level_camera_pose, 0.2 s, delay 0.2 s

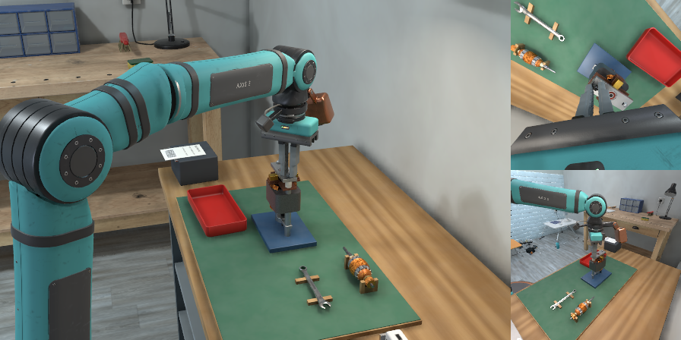R 69 538 1136, 0 100 0, -90 0 44, 10. Camera 728, 0 43 90, 100 1 0
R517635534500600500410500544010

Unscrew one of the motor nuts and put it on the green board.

R517634534500600500414500449000
